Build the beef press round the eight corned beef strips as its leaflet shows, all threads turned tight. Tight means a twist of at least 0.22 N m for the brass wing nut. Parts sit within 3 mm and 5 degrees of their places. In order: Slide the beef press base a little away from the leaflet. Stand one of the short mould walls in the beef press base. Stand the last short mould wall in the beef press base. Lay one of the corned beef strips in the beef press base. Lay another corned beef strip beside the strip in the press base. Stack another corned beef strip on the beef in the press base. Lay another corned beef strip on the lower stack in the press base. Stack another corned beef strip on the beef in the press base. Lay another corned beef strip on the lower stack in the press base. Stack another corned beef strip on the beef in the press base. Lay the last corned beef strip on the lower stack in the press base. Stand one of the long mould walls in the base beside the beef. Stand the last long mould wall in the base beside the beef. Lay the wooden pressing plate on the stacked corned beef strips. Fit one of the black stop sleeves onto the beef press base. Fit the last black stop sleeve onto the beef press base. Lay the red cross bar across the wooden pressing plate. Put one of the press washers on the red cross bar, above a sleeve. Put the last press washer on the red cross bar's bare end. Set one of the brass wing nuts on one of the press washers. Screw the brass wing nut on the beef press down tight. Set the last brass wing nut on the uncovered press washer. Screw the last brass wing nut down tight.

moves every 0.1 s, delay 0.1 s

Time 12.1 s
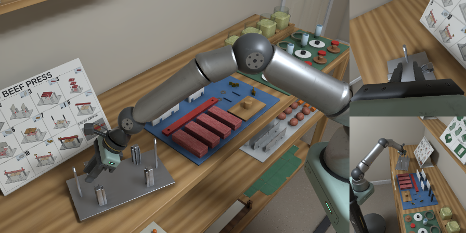C539 R430699427439577481470500595034e543607445

R528481538501495497500
R530489542501495497500
R530494544501496498500
R531497544500496498500
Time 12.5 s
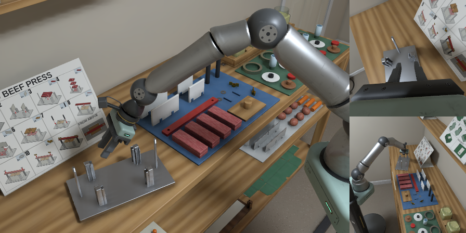C539 R441690444443579478464500593034e553597458

R531499544500495497500
R531500544501495497500
R531502544501495498500
R531503544501496498500
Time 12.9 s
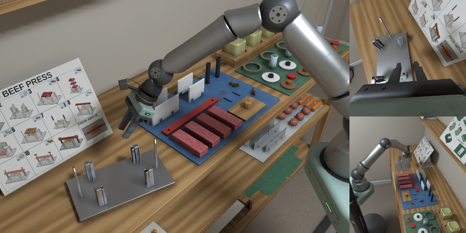C539 R455689463447581476457500591034e562593472

R530503544501496498500
R531503543501495497500
R531503545501496497500
R531502544501496498500
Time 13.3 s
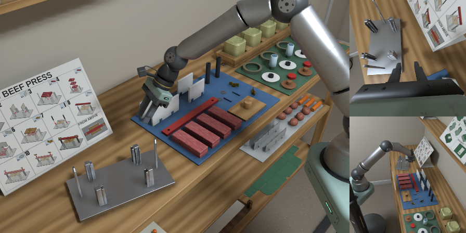C539 R468690483452583474451500587034e572593484

R531502543501495498500
R531503544501495498500e515503516
R530503545501496498500e514504515
R531503544501496498500
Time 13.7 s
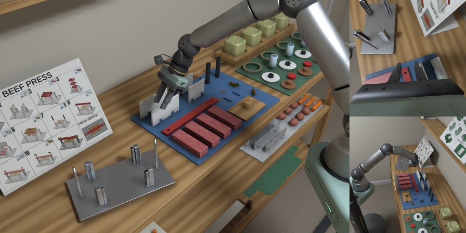C539 R482691503456585472445500584034e580593493

R531503544501496497500
R531503544501496497500
R531503544502496498500
R531503545502496498500
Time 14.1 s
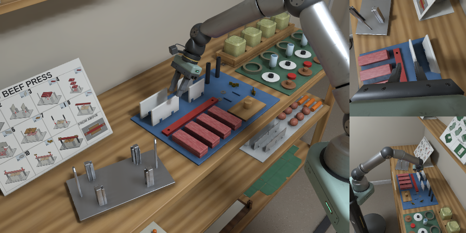C539 R495692522461587470440500580034e586596500

R530502544502495498500
R530503544501495498500
R530503543501496498500
R525502536501497499500
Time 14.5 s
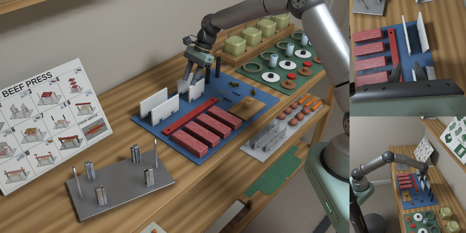C539 R508693542465589470435500576034e591602507

R518501525501498499500
R509501513501499499500
hold
hold
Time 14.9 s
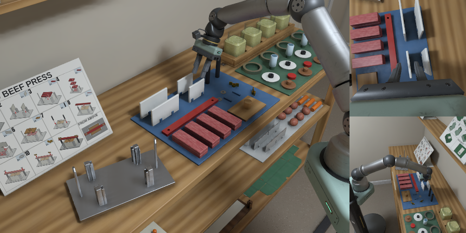C539 R516694554468590470432500573034e593606512

hold
hold
R498506499500497500500
R497513499500495500500
R497523500500496500500
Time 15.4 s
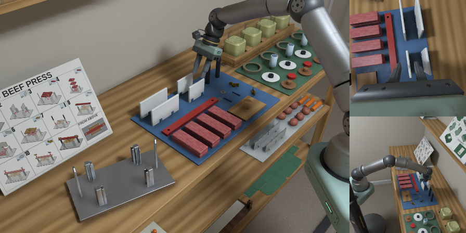C539 R516695554468590470431500572034e593607512

R499527500
R500523500
R500515499
R500507500
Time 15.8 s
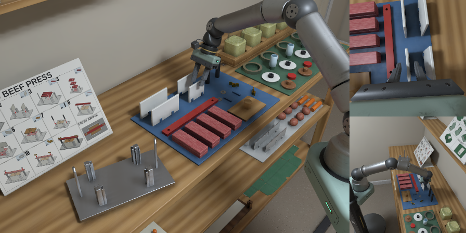C539 R515705554470590468428500570034e591613515

R500502500
hold
R500500500500500500466
R500500500
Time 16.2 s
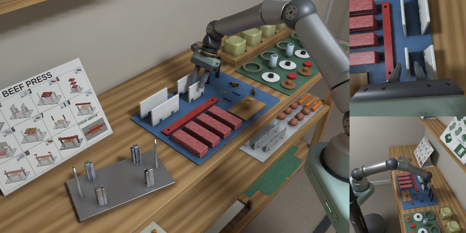C539 R515707554469590469428500570034e591614515

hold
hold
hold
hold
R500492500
